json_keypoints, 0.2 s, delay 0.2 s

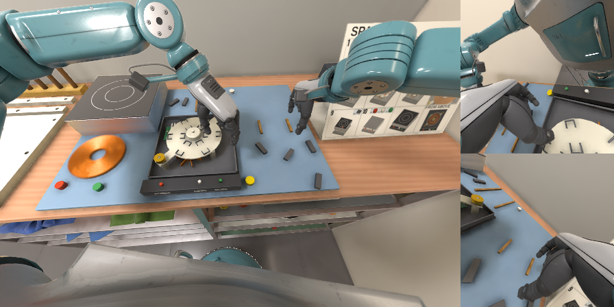R 516 -127 94, 0 0 -100, 99 16 0, 47, tips 15 4 125, 15 87 125, 6 43 75. L 412 65 109, 2 0 -100, 37 93 0, 37, tips 15 -10 124, 15 -81 125, 6 -44 75. Base. Camera 168 9 391, 57 7 -82, 13 -99 0
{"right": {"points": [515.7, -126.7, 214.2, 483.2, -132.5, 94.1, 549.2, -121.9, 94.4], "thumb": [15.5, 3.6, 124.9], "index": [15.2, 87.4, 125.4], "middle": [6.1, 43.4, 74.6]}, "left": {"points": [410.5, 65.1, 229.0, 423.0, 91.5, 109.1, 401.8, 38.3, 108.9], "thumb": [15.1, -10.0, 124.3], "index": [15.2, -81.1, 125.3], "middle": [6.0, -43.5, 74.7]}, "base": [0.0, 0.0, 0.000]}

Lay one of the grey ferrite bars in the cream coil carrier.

{"right": {"points": [476.1, -146.1, 214.2, 455.5, -156.7, 94.2, 497.2, -136.5, 94.3], "thumb": [15.3, 17.1, 124.7], "index": [15.1, 68.4, 125.6], "middle": [6.1, 43.4, 74.5]}, "left": {"points": [432.1, 88.1, 227.7, 437.1, 106.0, 107.8, 434.4, 70.7, 107.7], "thumb": [15.0, -26.7, 124.4], "index": [15.2, -67.6, 125.3], "middle": [6.0, -43.5, 74.6]}}
